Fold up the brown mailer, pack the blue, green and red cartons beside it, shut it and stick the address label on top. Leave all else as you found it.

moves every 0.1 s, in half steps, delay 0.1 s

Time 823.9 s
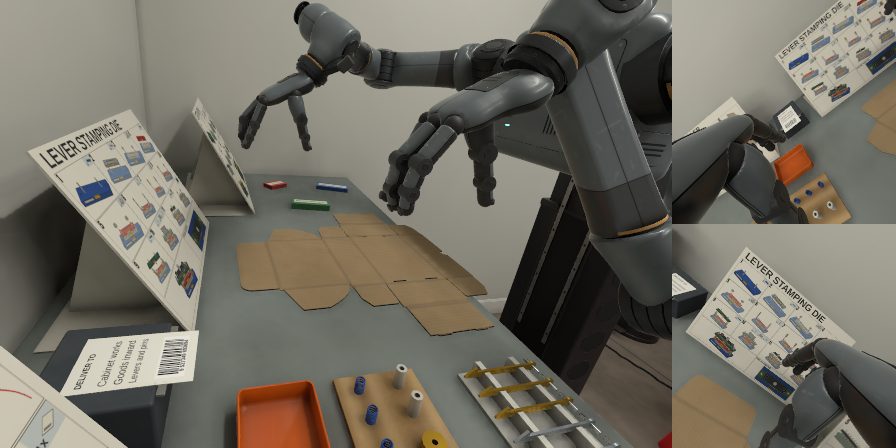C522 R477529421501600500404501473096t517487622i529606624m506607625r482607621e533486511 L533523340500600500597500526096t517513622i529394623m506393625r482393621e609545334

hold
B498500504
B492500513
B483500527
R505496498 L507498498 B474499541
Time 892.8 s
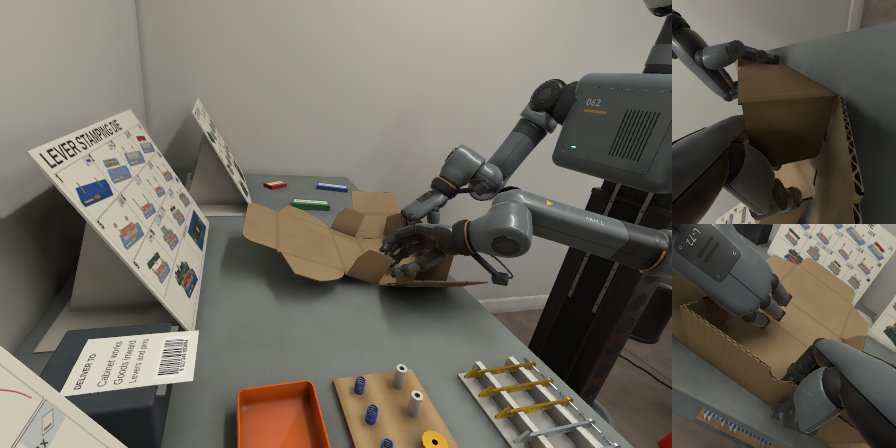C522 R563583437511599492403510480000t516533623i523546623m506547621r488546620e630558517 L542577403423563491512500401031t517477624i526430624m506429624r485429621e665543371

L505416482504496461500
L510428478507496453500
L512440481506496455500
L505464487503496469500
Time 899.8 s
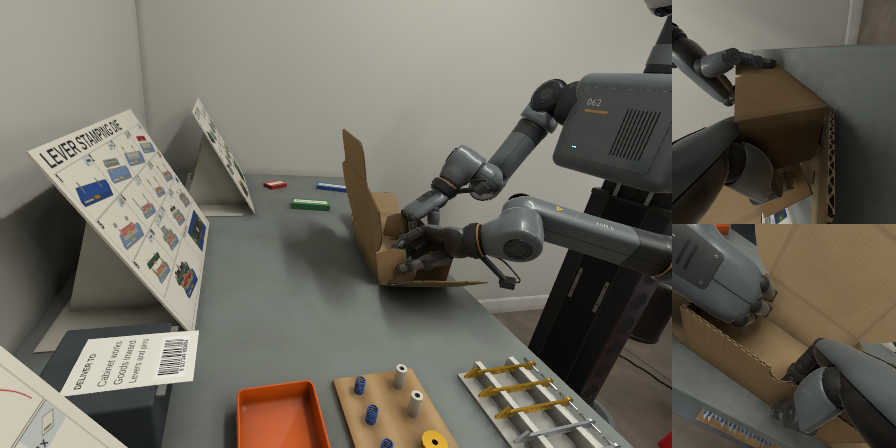C522 R563583437511599492402509480000t516533623i523547623m506547622r488546621e630558517 L545581402420558488515500401000t515460623i524446624m506447624r487448621e671546371

Lt506470485i499517492m500510495r500504498
hold
hold
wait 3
L491530495500500496500
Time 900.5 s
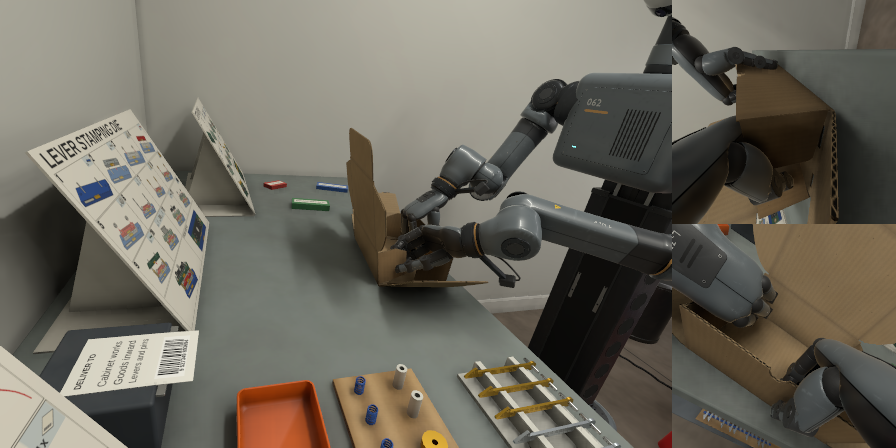C522 R563583437511599492402509480000t516533623i523547623m506547622r488546621e630558517 L545581402421560488515501401000t514459623i524445625m506447625r487448621e670546371

hold
L491530495
hold
L490530494
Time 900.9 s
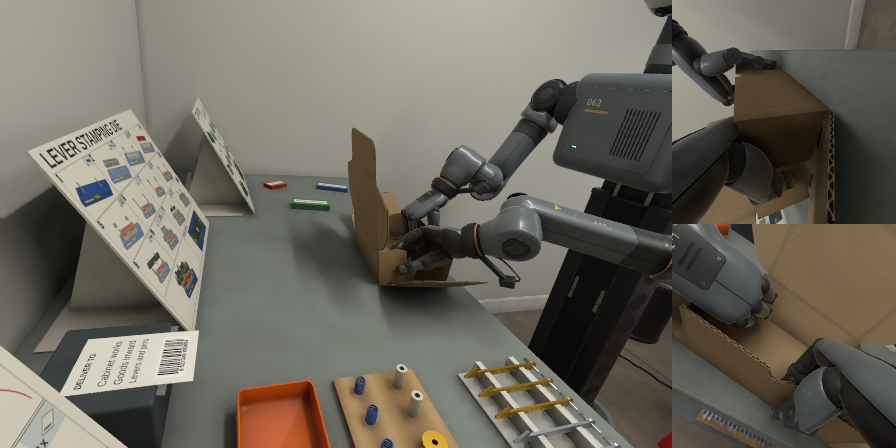C522 R563583437511599492402509480000t516533623i523547623m506547622r488546621e630558517 L545582402420559488515500401000t514459622i524444625m506447625r487448621e671546371

hold
hold
hold
L490530494500500496500
hold
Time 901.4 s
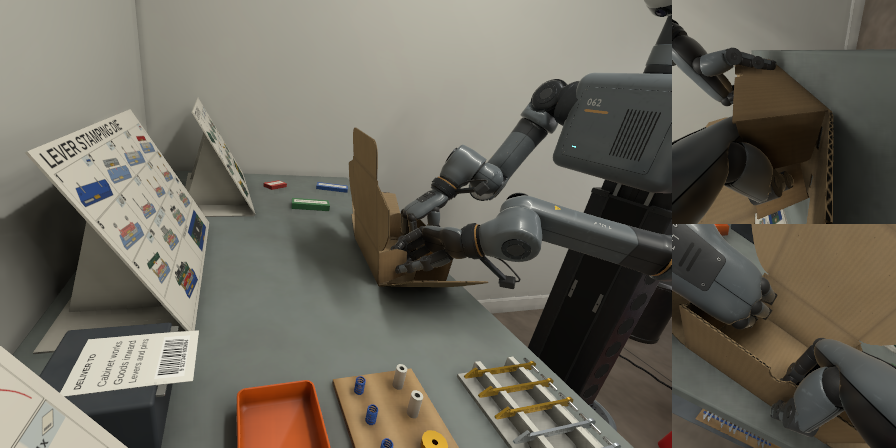C522 R563583437511599492402509480000t516533623i523547623m506547622r488546621e630558517 L545582402420559488515500401000t514459622i524444625m506447625r487448621e671546371

L491532495501500496500
hold
L490532494500500496500
L490532494
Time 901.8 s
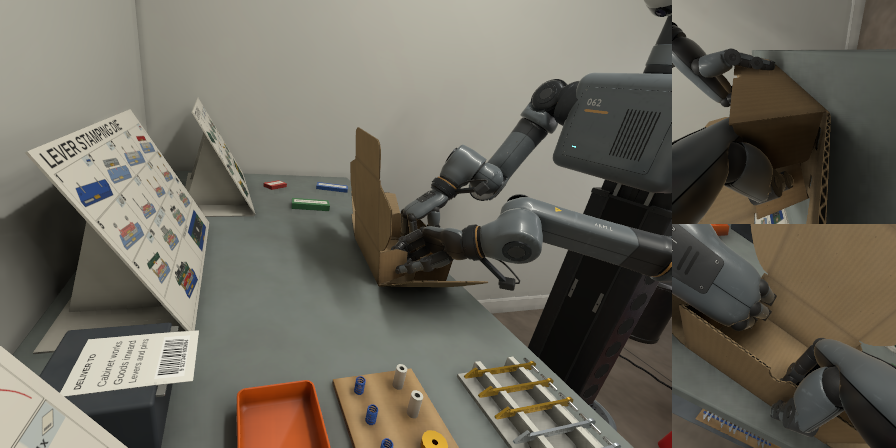C522 R563583437511599492402509480000t516533623i523547623m506547622r488546621e630558517 L546582403420558488516501401000t514459622i524444625m506447625r487448621e671547371

hold
hold
hold
L490532492501500498500
hold
